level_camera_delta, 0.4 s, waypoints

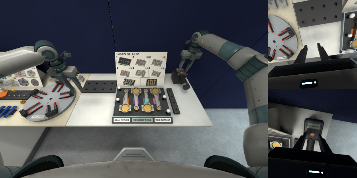R 416 479 611, 0 100 0, 100 0 2, 52. L -372 448 372, 0 100 0, 100 0 0, 46. Base. Head 0 50. Camera 602, 0 77 64, 100 0 0

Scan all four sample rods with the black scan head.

R500499500500500500574 L500500500500500500500 B500500500 E499500
